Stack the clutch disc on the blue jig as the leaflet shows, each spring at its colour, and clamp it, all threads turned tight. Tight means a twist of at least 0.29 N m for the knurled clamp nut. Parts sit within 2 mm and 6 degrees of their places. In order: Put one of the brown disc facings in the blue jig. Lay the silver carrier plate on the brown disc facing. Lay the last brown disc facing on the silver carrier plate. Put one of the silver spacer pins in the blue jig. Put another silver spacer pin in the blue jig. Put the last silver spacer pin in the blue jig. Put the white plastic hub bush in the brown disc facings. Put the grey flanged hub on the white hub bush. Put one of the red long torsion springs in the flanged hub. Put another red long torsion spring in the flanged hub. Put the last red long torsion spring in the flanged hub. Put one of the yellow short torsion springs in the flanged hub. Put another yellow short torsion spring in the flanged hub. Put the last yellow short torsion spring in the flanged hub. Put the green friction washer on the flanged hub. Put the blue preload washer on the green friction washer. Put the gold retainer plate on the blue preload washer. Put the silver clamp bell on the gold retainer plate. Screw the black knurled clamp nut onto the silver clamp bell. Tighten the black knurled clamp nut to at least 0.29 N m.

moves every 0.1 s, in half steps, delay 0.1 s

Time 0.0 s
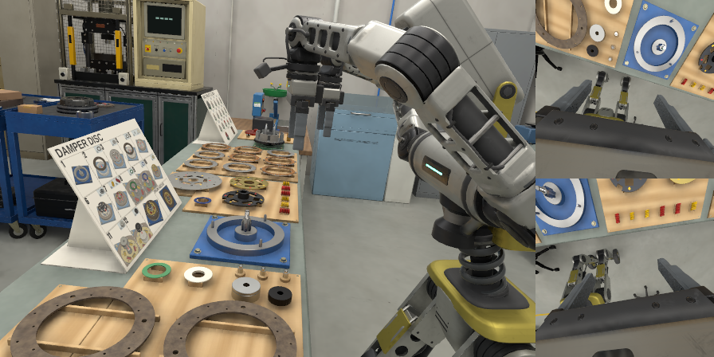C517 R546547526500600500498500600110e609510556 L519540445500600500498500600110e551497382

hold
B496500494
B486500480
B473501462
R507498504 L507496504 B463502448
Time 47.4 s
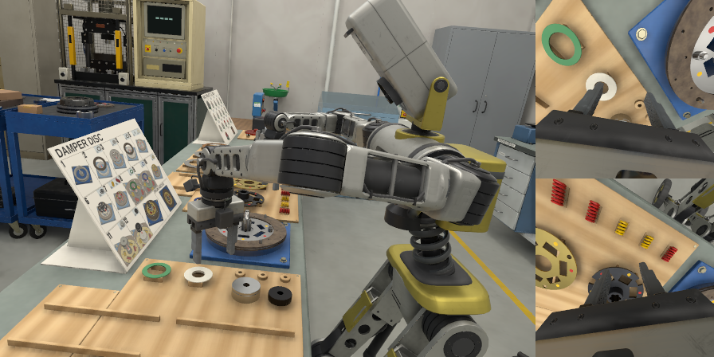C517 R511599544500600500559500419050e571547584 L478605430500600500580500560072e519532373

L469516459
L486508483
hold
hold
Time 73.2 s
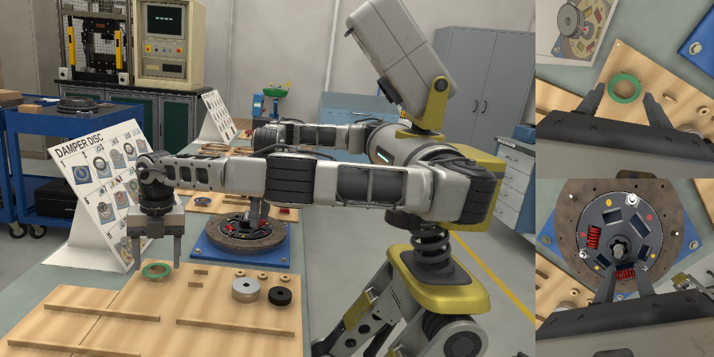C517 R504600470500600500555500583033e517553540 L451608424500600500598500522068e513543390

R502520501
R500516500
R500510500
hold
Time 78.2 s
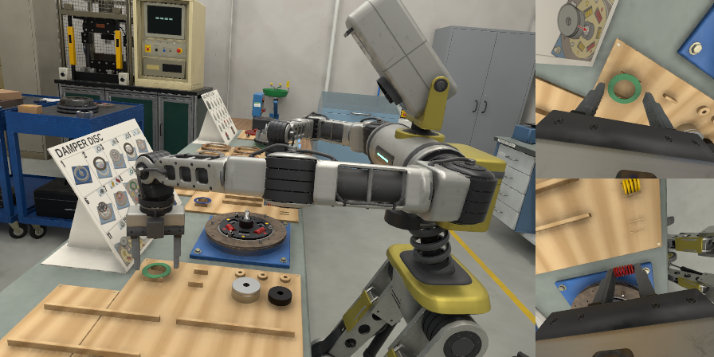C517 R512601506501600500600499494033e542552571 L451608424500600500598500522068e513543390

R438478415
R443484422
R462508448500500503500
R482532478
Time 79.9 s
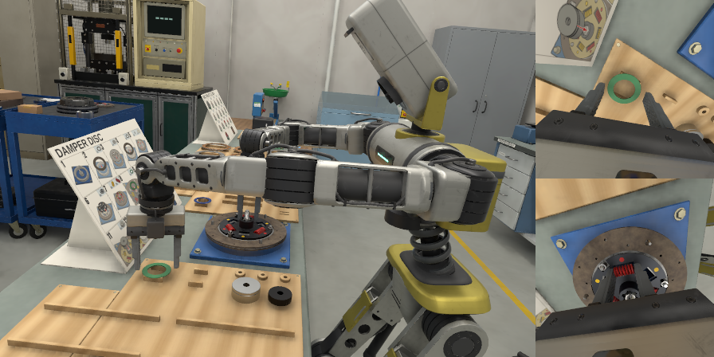C517 R496605485500600500600500494033e523555552 L451608424500600500598500522068e513543390

R500500500500500500504
hold
hold
R500498500
R500482500
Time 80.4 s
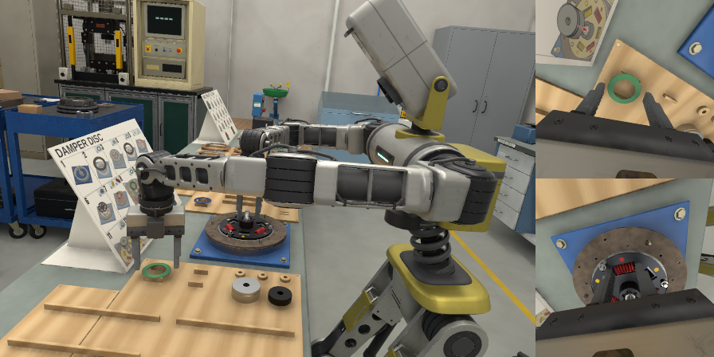C517 R496605485500600500600500494037e523555552 L451608424500600500598500522068e513543390

R504466508
R514472545
R526490588
R532502612
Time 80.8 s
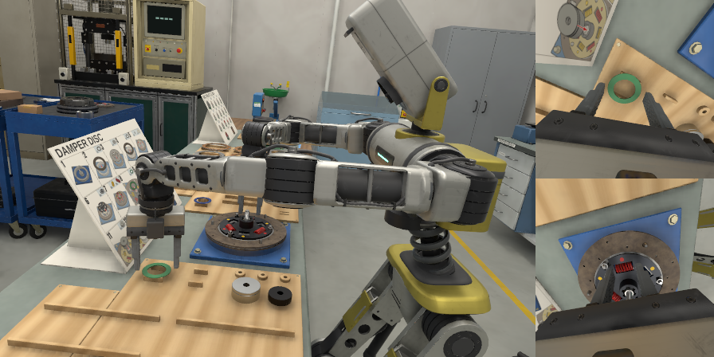C517 R497600489500600501600500494037e525553555 L451608424500600500598500522068e513543390

R533506615
R534508613
R534508613
R534508616
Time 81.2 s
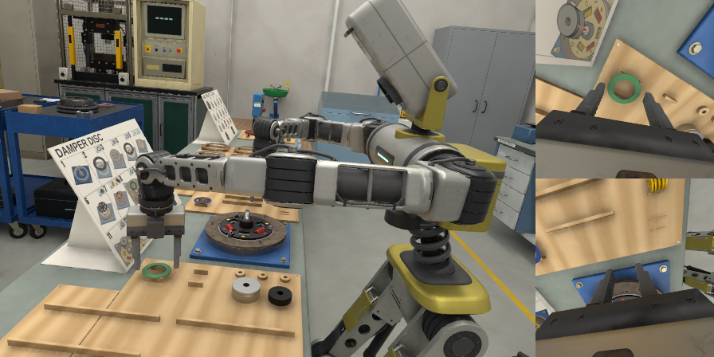C517 R505601514500600500600500494037e545552573 L451608424500600500598500522068e513543390

R534508616
R534508616
R534508613
R534508613
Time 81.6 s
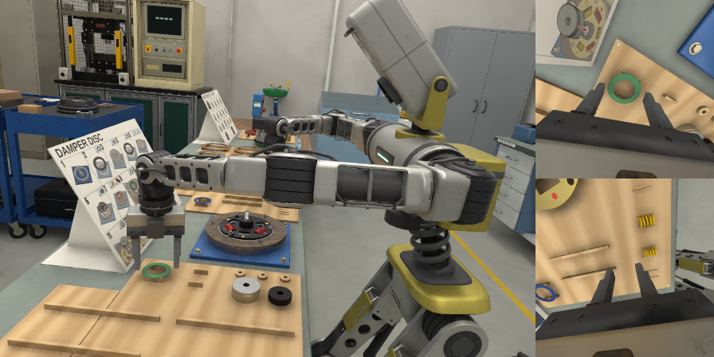C517 R512602539500600500600500494037e569548583 L451608424500600500598500522068e513543390

R533508615
R534508616e578486502
R534508616
R533508615
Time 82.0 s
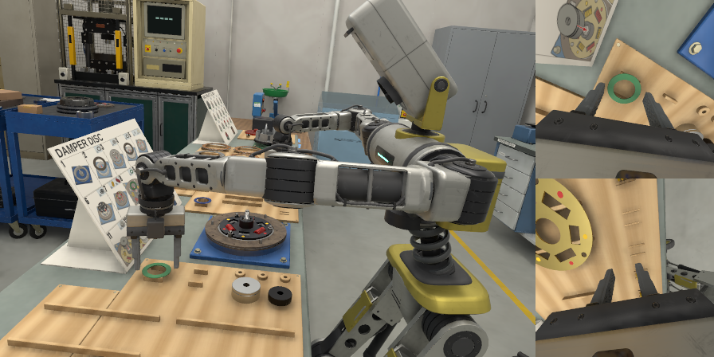C517 R520604564500600500600500494037e589543584 L451608424500600500598500522068e513543390

R534510610
R529510597
R522510575
R513506541
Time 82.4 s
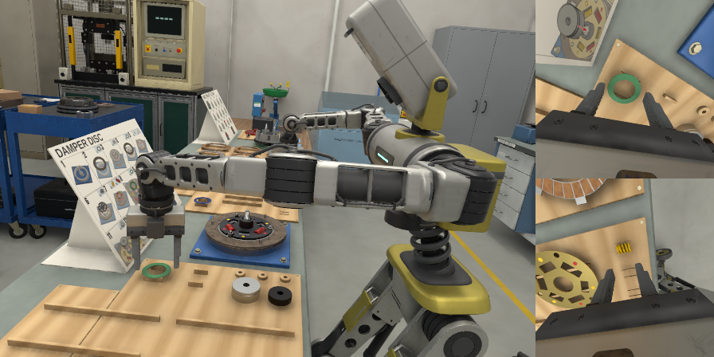C517 R527606587500600500600500494037e598541583 L451608424500600500598500522068e513543390

hold
hold
R498500499500502500500
hold
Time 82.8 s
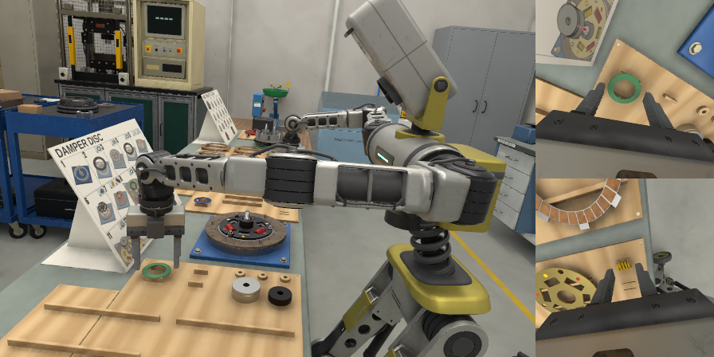C517 R528607593500600500600500494037e599541583 L451608424500600500598500522068e513543390

hold
R498512499
R498522499
R499526502
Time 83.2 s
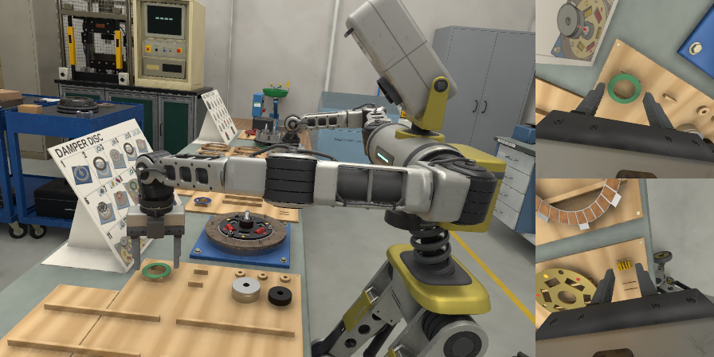C517 R528608592500600500600500493037e599541583 L451608424500600500598500522068e513543390

R500522500
R500514500
hold
hold
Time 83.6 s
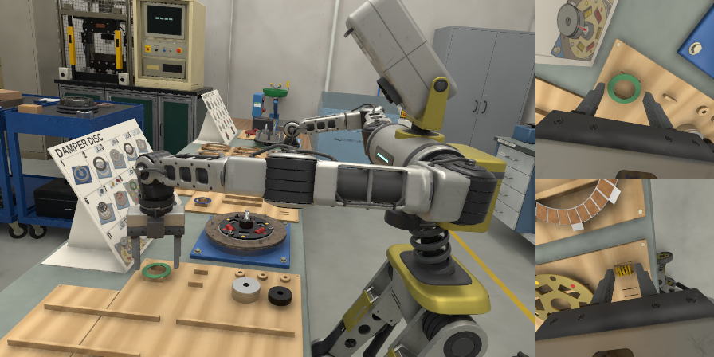C517 R528612592500600500600500493037e598541583 L451608424500600500598500522068e513543390

hold
R498500499500500500479
hold
hold
hold
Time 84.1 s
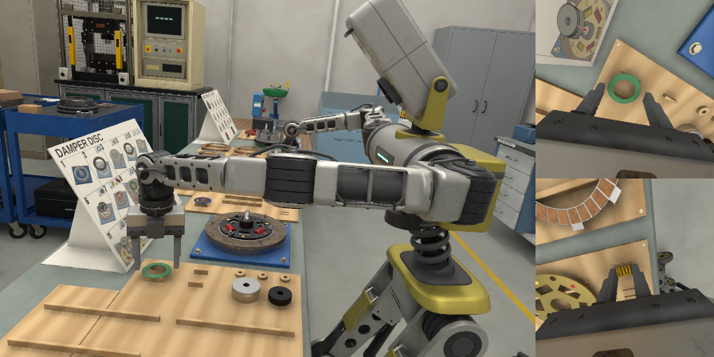C517 R528612592500600500600500493025e598541583 L451608424500600500598500522068e513543390

R500484500
R500456500e508506499
R495448475
R482464431
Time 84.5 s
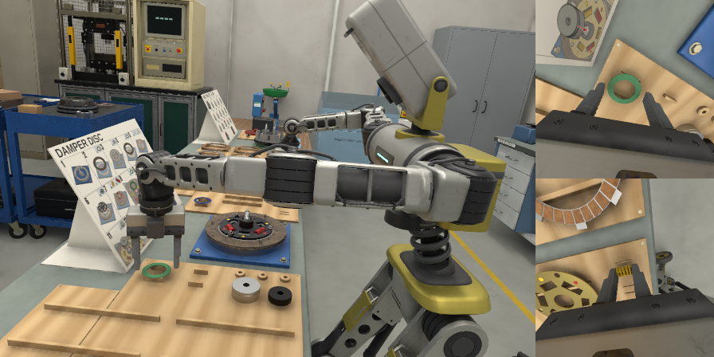C517 R528608592500600500600500493025e598541583 L451608424500600500598500522068e513543390

R473480398
R470484385
R471482383
R471482383
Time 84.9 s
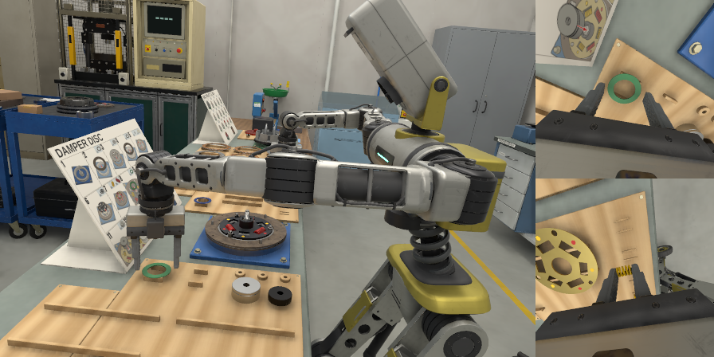C517 R523602573500600501600500493025e594542584 L451608424500600500598500522068e513543390

R470482385
R470482385
R469482384
R470482382
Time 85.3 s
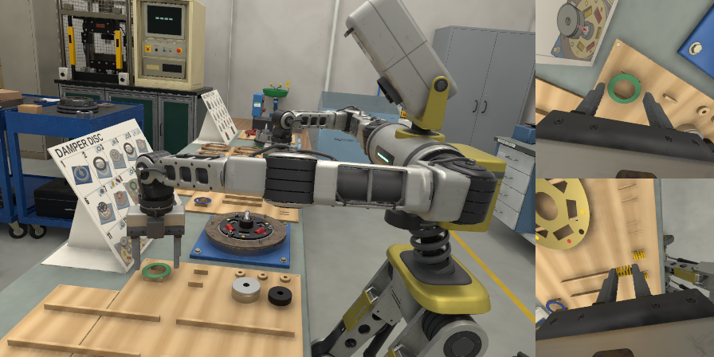C517 R516598548500600500600500493025e578545584 L451608424500600500598500522068e513543390

R471482383e389514471
R470482385e387506459
R470482385
R470482385
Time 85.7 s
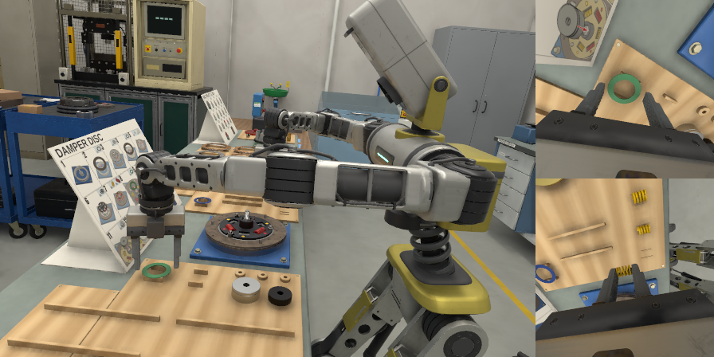C517 R510594523500600501600500493025e554549578 L451608424500600500598500522068e513543390

R470482385
R470482382
R470484382
R470486382
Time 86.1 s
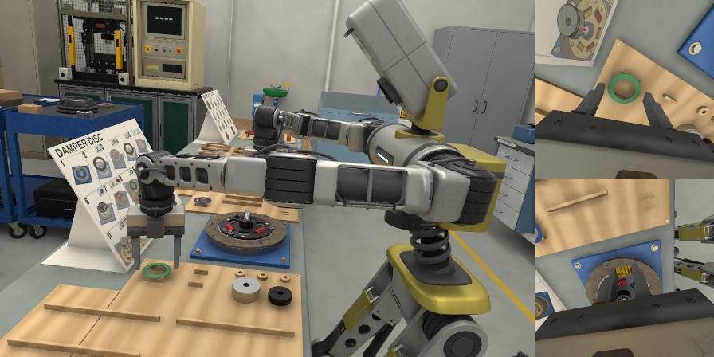C517 R503590497500600500600500493025e531549562 L451608424500600500598500522068e513543390

R470492385e434488397
R472498386e448490400
R477514406e463498416
R484536440
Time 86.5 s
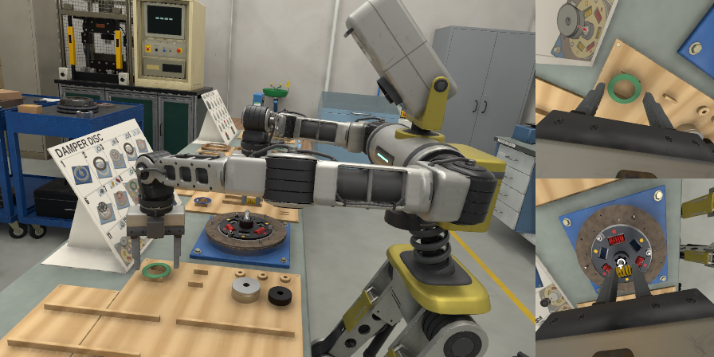C517 R497588472500600501600500493025e516547540 L451608424500600500598500522068e513543390

R492552472
R498558493
R500546500
R499522502
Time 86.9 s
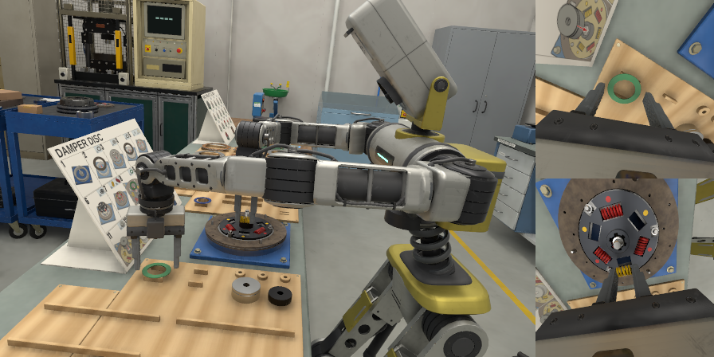C517 R495598463500600500600500493025e513552532 L451608424500600500598500522068e513543390

hold
hold
R500508500
R501518498500498500500
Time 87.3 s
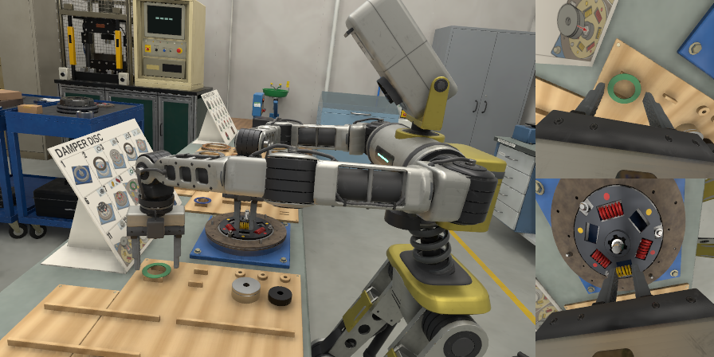C517 R494601464500600500600500493025e514553533 L451608424500600500598500522068e513543390

R501520498
R500516500
hold
hold
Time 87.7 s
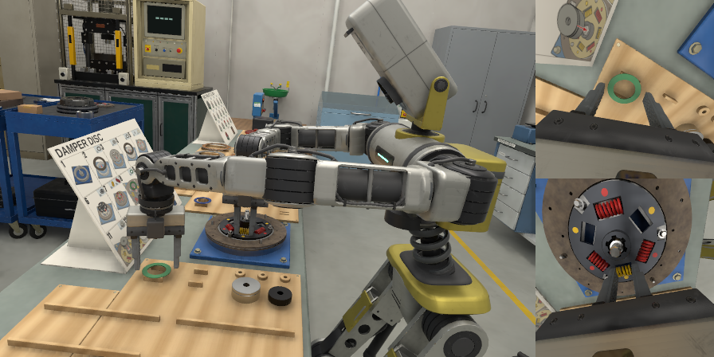C517 R495604463500600500600500494025e514555533 L451608424500600500598500522068e513543390

hold
hold
R500500500500500500510
R500500500500500500504
hold
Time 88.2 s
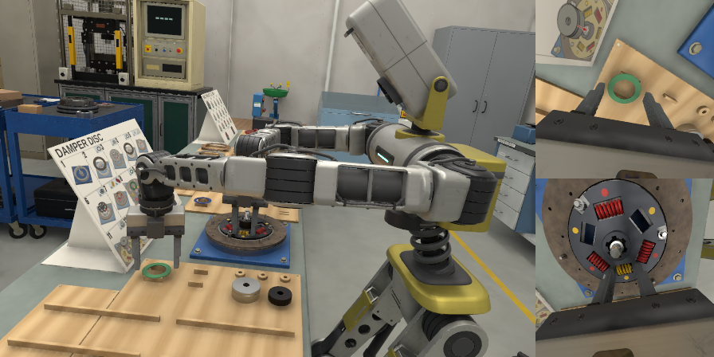C517 R495604463500600500600500494035e514555533 L451608424500600500598500522068e513543390

hold
R500488500
R500468500
R506446515500500500509
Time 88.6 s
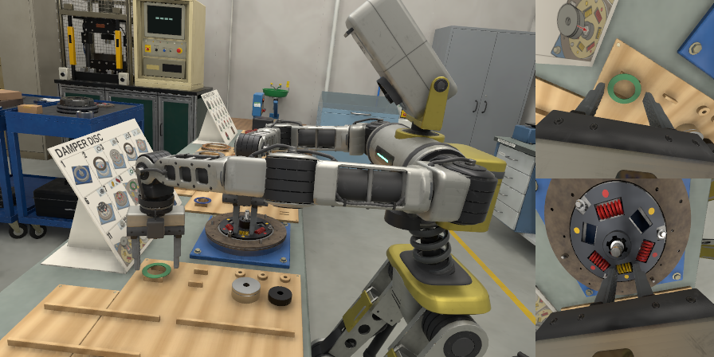C517 R494603464500600500600500494029e514554533 L451608424500600500598500522068e513543390

R515430541
R526438573
R534470598
R538500611
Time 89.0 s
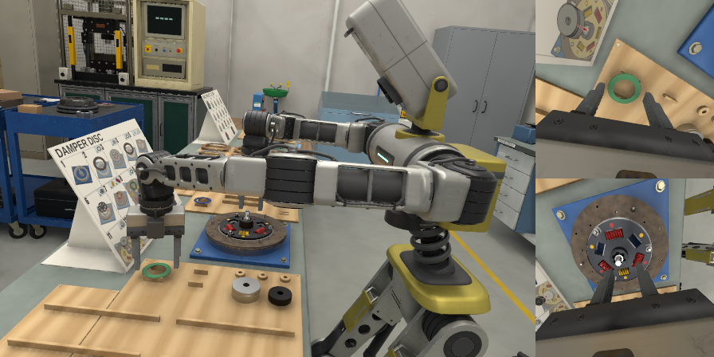C517 R498590475499600500600501494038e516549541 L451608424500600500598500522068e513543390

R540518615
R540526615
R538528614
R538528614
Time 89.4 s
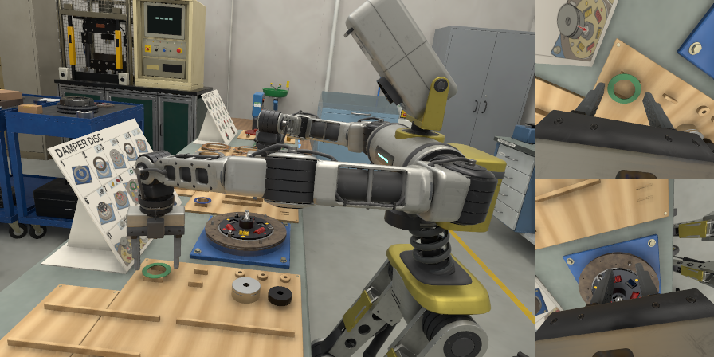C517 R507594500500600500600500494038e532550563 L451608424500600500598500522068e513543390

R540528613
R540528613
R540528613
R540526613
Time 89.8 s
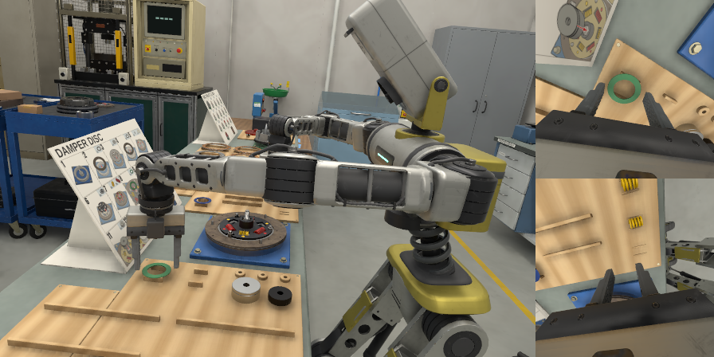C517 R516600524500600500600500494038e557550579 L451608424500600500598500522068e513543390

R538526614
R534526603
R528524585
R520518555
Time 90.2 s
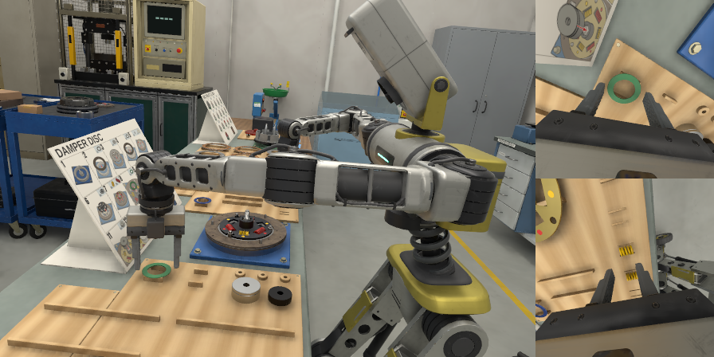C517 R524605547500600500600500494038e583545585 L451608424500600500598500522068e513543390

R508508525
hold
hold
hold
R501510498
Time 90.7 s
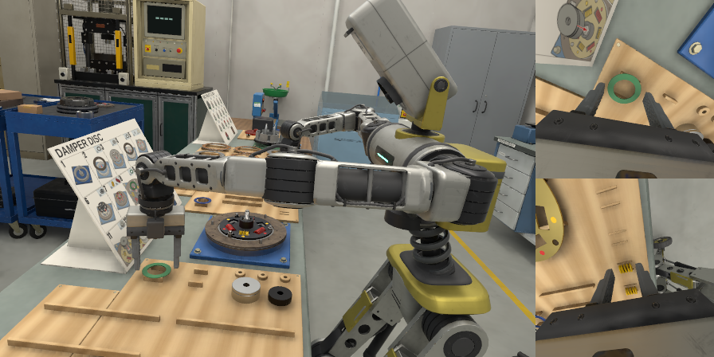C517 R525607552500600500600500494038e589542584 L451608424500600500598500522068e513543390

R501522498
R501526498
R500522500
R500514500
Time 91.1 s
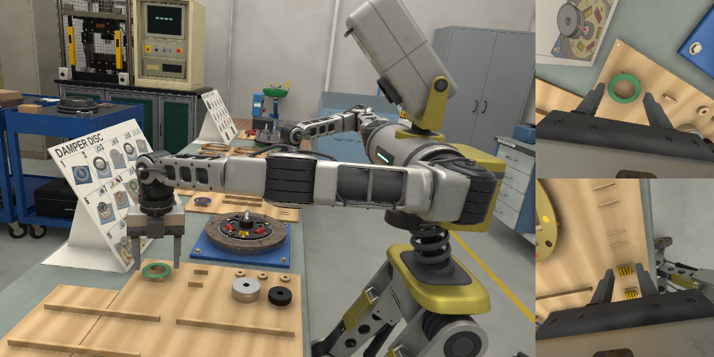C517 R525611552500600500600500494038e589542584 L451608424500600500598500522068e513543390

hold
hold
hold
R500500500500500500478
hold
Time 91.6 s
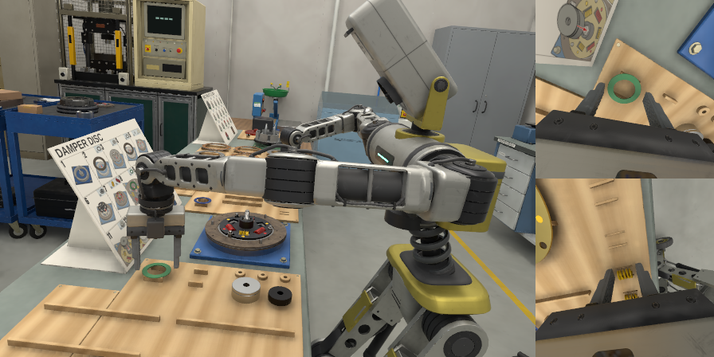C517 R526613552500600500600500494038e588543584 L451608424500600500598500522068e513543390

hold
hold
R500488500
R498468499e504506501
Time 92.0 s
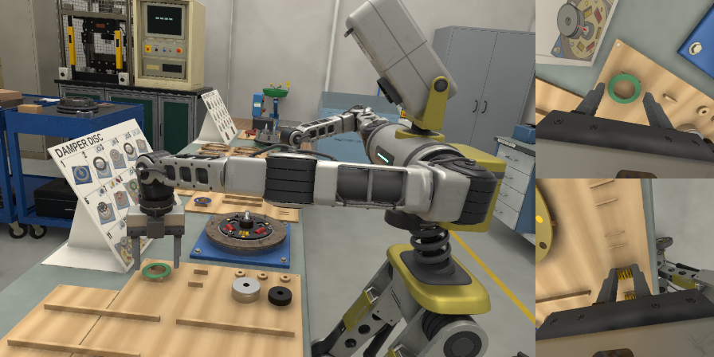C517 R526613552500600500600500494025e588543584 L451608424500600500598500522068e513543390

R488458477500490500500
R465464438500472500500
R448474408501460498500
R440480396500458500500
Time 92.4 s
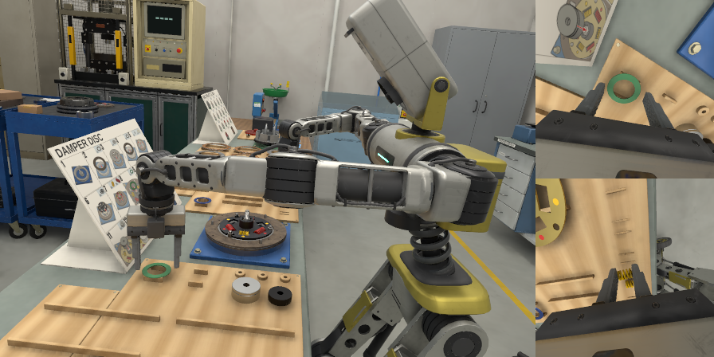C517 R522605546500600500600500504025e583545585 L451608424500600500598500522068e513543390

R440484394500458500500
R440484394500456500500e374520458
R440484394499456502500
R441484395499456502500
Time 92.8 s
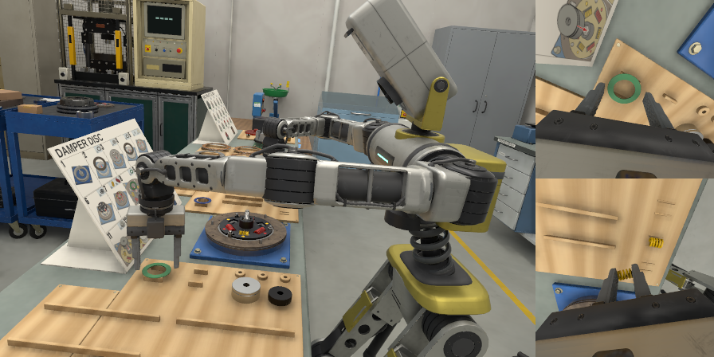C517 R509601523500600501593499536025e555551578 L451608424500600500598500522068e513544390

R441484395500456500500
R440484394500458500500
R441484395500458500500
R443484396499456502500
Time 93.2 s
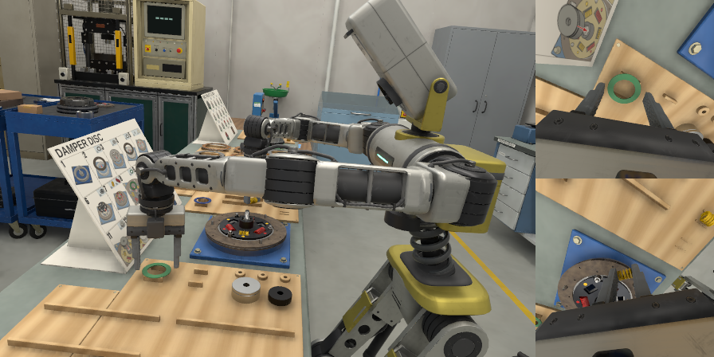C517 R496598500501600501577499564025e531552562 L451608424500600500598500522068e513544390

R453500415499462502500
R471526447499476502500
R485534477499488502500
hold
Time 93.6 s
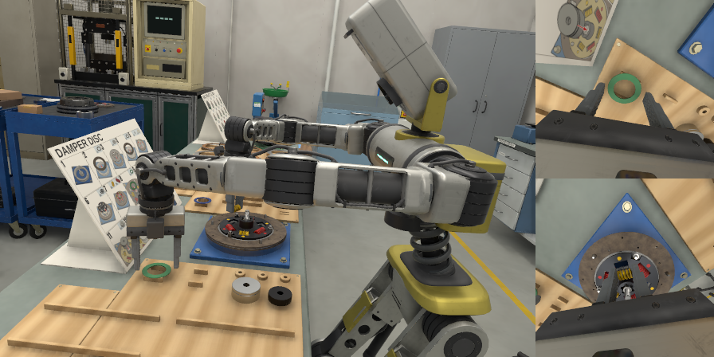C517 R486598482500600501557499582025e519553546 L451608424500600500598500522068e513544390

hold
R500500500
hold
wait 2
R502510501
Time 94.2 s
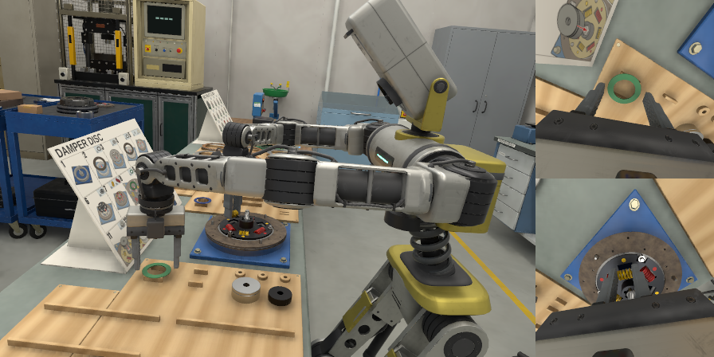C517 R485601482500600500556500583025e519554545 L451608424500600500598500522068e513544390

R502520501
R500520503
R499514502
hold
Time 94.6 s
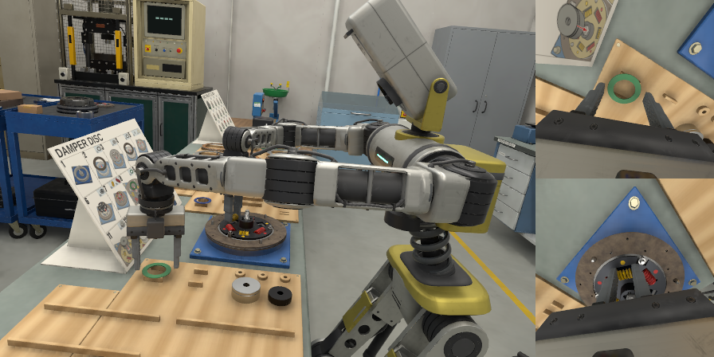C517 R486604482500600500556500583025e519555545 L451608424500600500598500522068e513544390

hold
hold
R500500500500500500510
R500500500500500500504
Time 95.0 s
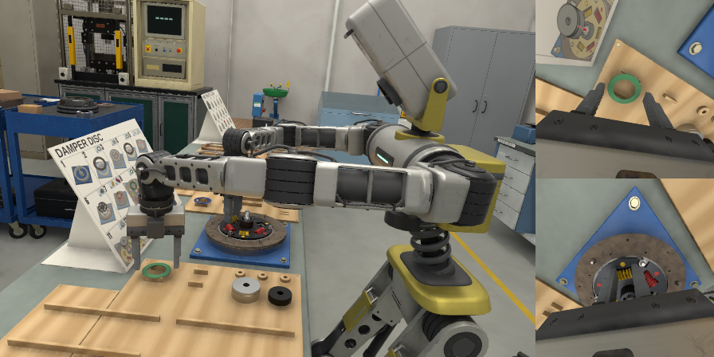C517 R485605482500600500556500583025e519556545 L451608424500600500598500522068e513544390

hold
hold
R500490500
R500472500
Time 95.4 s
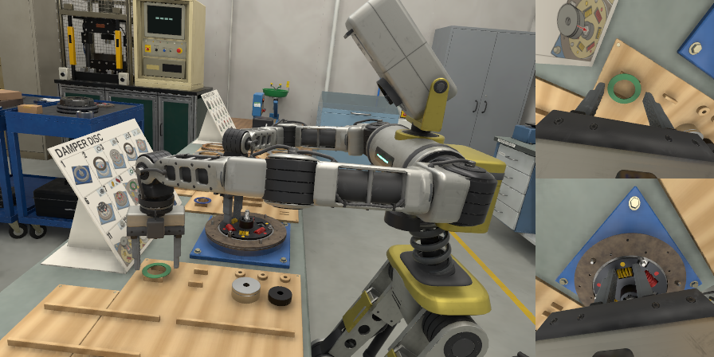C517 R485604482500600500556500583029e519556545 L451608424500600500598500522068e513544390

R515468520500510500509
R540480556500528500500
R556494583498542499500
R562502592498548499500
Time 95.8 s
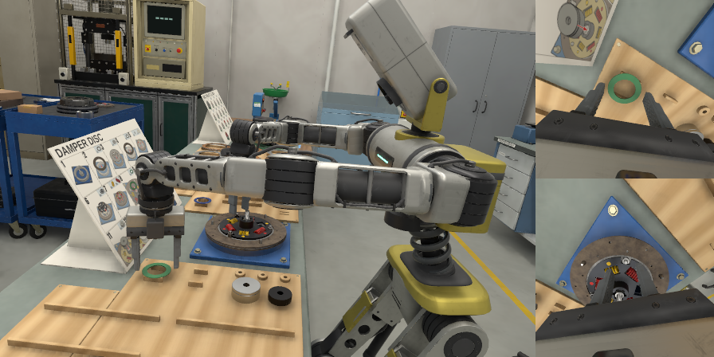C517 R491599490500600500567500574038e522554551 L451608424500600500598500522068e513544390

R563508593500548500500e579492583
R566514593501546498500
R565516595501546498500
R563518593500548500500
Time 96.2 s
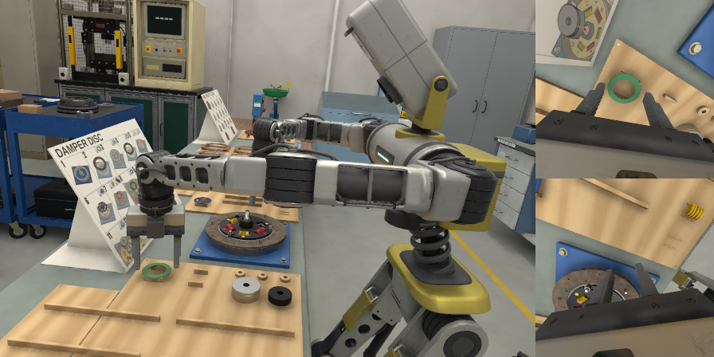C517 R505601510500600500589500546038e540553569 L451608424500600500598500522068e513543390

R563516593500548500500
R564516592501546498500
R558516584501546498500
R548516571500546500500
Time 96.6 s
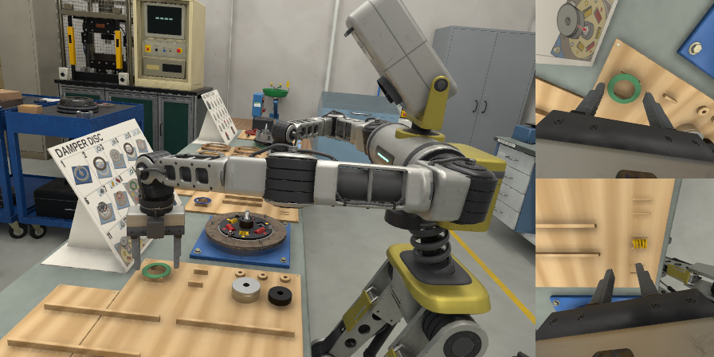C517 R519605530500600500599500512038e565550582 L451608424500600500598500522068e513543390

R532512547500536500500
R515506520
R502502504501504498500
hold
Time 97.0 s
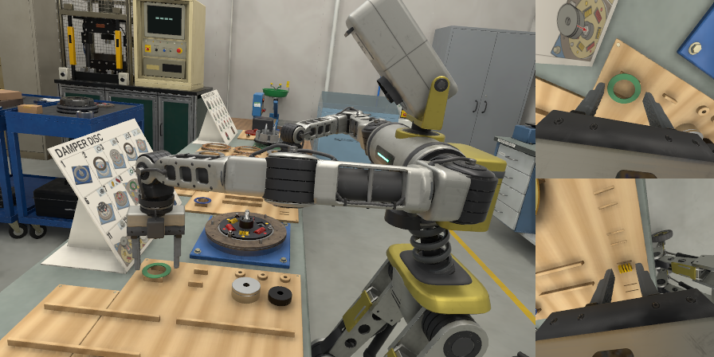C517 R525607538500600500600500492038e580546585 L451608424500600500598500522068e513543390

hold
hold
R500506500500496500500
R500512500
R500516500500496500500
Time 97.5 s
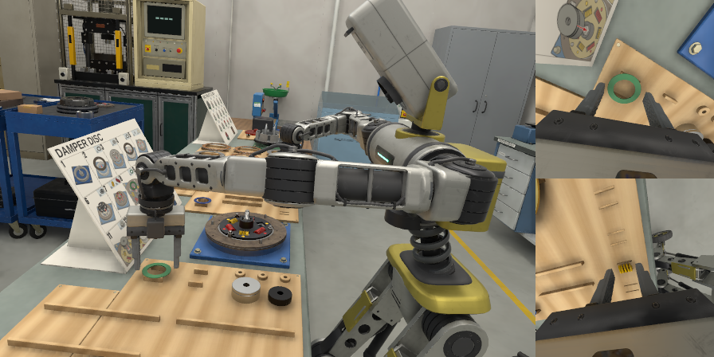C517 R524607538500600501600500492038e579546584 L451608424500600500598500522068e513543390

R501518498
R501518498
R500516500
hold
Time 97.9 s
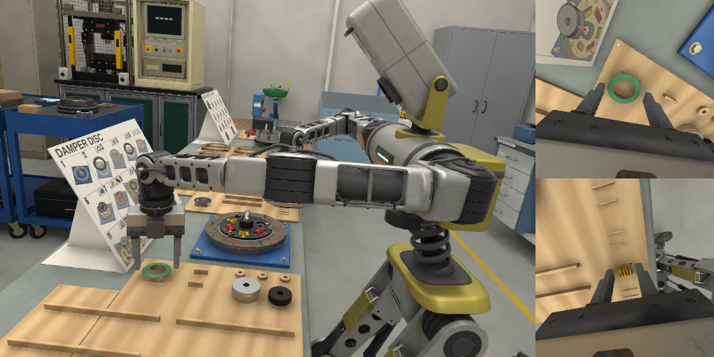C517 R525611538500600501600500494038e579546584 L451608424500600500598500522068e513543390

hold
R500500500
hold
R500500500500500500478
hold
